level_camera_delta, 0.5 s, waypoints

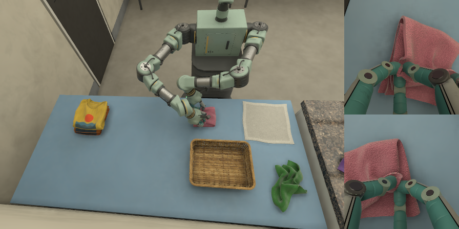R 112 994 504, 48 88 7, -66 41 -63, 1, tips 0 -16 145, -1 0 144, -9 2 143. L 116 995 608, 43 89 -15, 64 -42 -64, 2, tips 0 10 148, 8 -4 148, -5 -6 147. Base. Camera 1835, -6 87 49, 100 7 0

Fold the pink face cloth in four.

R500500498500500500518t500516490i483490481m518492486 L494500501501500499545t500467475i461522460m536524461 B500500500
